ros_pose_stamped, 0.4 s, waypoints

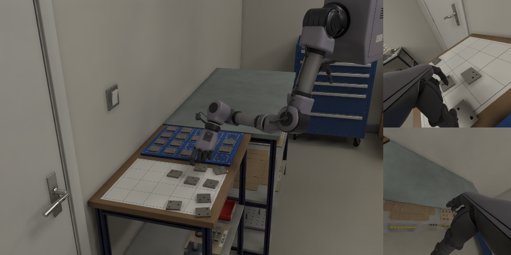R 363 -402 196, 0 0 -100, 100 0 0, 96, tips 15 -12 123, 26 105 124, 5 106 125, -16 106 122, -40 102 103. L 346 522 52, 16 4 -99, 39 -92 3, 37, tips 15 -10 115, 24 -82 116, 5 -44 74, -11 -40 66, -27 -38 59. Base. Camera -676 1475 809, 68 -61 -40, -68 -74 -2
right_pose: {position: {x: 0.3626, y: -0.4017, z: 0.1960}, orientation: {x: -0.707, y: -0.707, z: 0.000, w: 0.001}}
right_gripper: {position: 0.0960}
right_thumb: {thumb_x: 0.0150, thumb_y: -0.0120, thumb_z: 0.1231}
right_index: {index_x: 0.0259, index_y: 0.1054, index_z: 0.1244}
right_middle: {middle_x: 0.0050, middle_y: 0.1063, middle_z: 0.1253}
right_ring: {ring_x: -0.0161, ring_y: 0.1062, ring_z: 0.1217}
right_little: {little_x: -0.0397, little_y: 0.1020, little_z: 0.1032}
left_pose: {position: {x: 0.3460, y: 0.5220, z: 0.0519}, orientation: {x: -0.976, y: -0.202, z: -0.081, w: 0.003}}
left_gripper: {position: 0.0373}
left_thumb: {thumb_x: 0.0152, thumb_y: -0.0104, thumb_z: 0.1145}
left_index: {index_x: 0.0240, index_y: -0.0820, index_z: 0.1159}
left_middle: {middle_x: 0.0050, middle_y: -0.0435, middle_z: 0.0741}
left_ring: {ring_x: -0.0113, ring_y: -0.0399, ring_z: 0.0658}
left_little: {little_x: -0.0271, little_y: -0.0378, little_z: 0.0592}
base: {forward: 0.0000, left: 0.0000, turn_left: 0.000}

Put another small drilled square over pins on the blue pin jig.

right_pose: {position: {x: 0.3626, y: -0.4017, z: 0.1961}, orientation: {x: -0.707, y: -0.707, z: 0.000, w: 0.000}}
left_pose: {position: {x: 0.2181, y: 0.6217, z: 0.0433}, orientation: {x: -0.899, y: -0.431, z: -0.074, w: 0.023}}
left_gripper: {position: 0.0374}
left_thumb: {thumb_x: 0.0153, thumb_y: -0.0103, thumb_z: 0.1145}
left_index: {index_x: 0.0236, index_y: -0.0821, index_z: 0.1156}
left_middle: {middle_x: 0.0050, middle_y: -0.0435, middle_z: 0.0742}
left_ring: {ring_x: -0.0114, ring_y: -0.0399, ring_z: 0.0659}
left_little: {little_x: -0.0271, little_y: -0.0378, little_z: 0.0593}
base: {forward: 0.0001, left: 0.0002, turn_left: 0.000}
